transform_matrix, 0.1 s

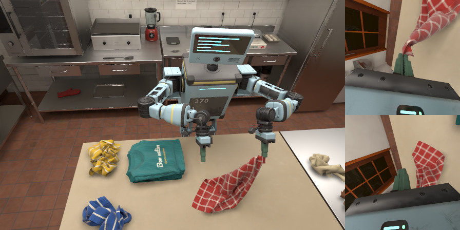R 586 -154 1153, 57 0 -82, -82 0 -57, 0. L 587 167 1151, 56 -1 -83, -83 2 -56, 2. Base. Camera 1193 -399 2004, -74 10 -67, 11 99 3
right matrix: -0.002 -0.823 0.568 0.586 -1.000 0.001 -0.003 -0.154 0.002 -0.568 -0.823 1.153; gripper: 0.000
left matrix: -0.023 -0.825 0.564 0.587 -1.000 0.021 -0.010 0.167 -0.003 -0.564 -0.826 1.151; gripper: 0.002
base: 0.000 0.000 0.000

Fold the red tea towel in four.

right matrix: -0.002 -0.823 0.567 0.587 -1.000 0.001 -0.002 -0.154 0.001 -0.567 -0.823 1.152; gripper: 0.004
left matrix: -0.022 -0.825 0.565 0.587 -1.000 0.020 -0.010 0.166 -0.004 -0.565 -0.825 1.150; gripper: 0.000
base: -0.003 0.030 -0.002
